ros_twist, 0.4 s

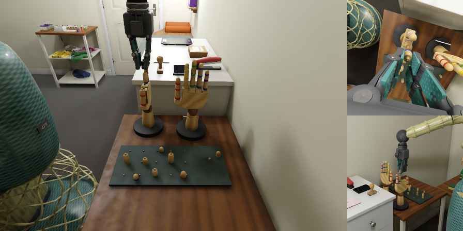R 579 73 296, 1 0 -100, 100 -4 1, 15. Base. Camera 674 -525 506, 2 81 -58, 100 -1 2

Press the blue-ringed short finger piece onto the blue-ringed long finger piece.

twist: {linear: {x: 0.003, y: 0.012, z: -0.004}, angular: {x: 0.00, y: 0.00, z: 0.00}}
gripper: {position: 0.000}
cmd_vel: {linear: {x: 0.000, y: 0.000}, angular: {z: 0.000}}
